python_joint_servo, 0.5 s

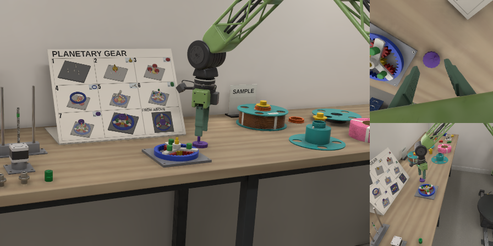R joints 4 42 93 0 45 -26, 916 -61 46, 0 1 -100, 36 -93 -1, 59. Torso joints 523. Base. Camera -38 1381 521, 56 -79 -25, -81 -59 6
arm.servo_j([0.072, 0.741, 1.618, 0.008, 0.782, -0.446])
arm.gripper.move(0.059)
torso.move(0.523)
base.move(0.000, 0.000, 0.000)

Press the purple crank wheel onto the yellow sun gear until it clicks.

arm.servo_j([0.071, 0.745, 1.618, -0.004, 0.779, -0.437])
